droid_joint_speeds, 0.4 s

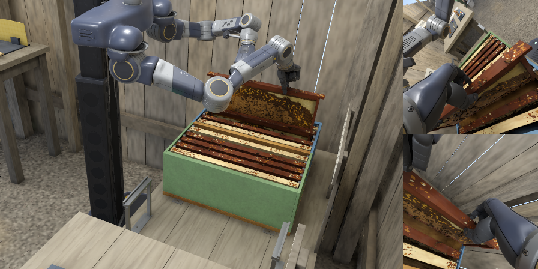R joints -1 80 -57 53 72 -69 -35, 620 104 359, 22 0 -98, 24 97 5, 10, tips 15 30 124, 15 65 125, 7 46 63, -10 43 56, -22 41 51. L joints 55 79 -70 97 111 -83 -65, 445 146 357, 19 -10 -98, 24 97 -5, 10, tips 15 -31 124, 15 -66 125, 7 -45 62, -10 -43 56, -22 -42 51. Torso joints 553. Base. Camera 477 -1337 983, -11 85 -52, 99 16 6

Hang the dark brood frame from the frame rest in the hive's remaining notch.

[0.03, -0.13, -0.03, 0.05, -0.08, 0.09, 0.03, 1.00, 0.000, 0.000, 0.000, 0.000, 0.000, 0.000, 0.000, 0.000, 0.000, 0.000, 0.000, 0.000, 0.000, 0.000, 0.000, 0.02, -0.14, -0.09, -0.01, -0.10, 0.02, -0.12, 1.00, 0.000, 0.000, 0.000, 0.000, 0.000, 0.000, 0.000, 0.000, 0.000, 0.000, 0.000, 0.000, 0.000, 0.000, 0.000, 0.000, 0.000, 0.000, 0.000]
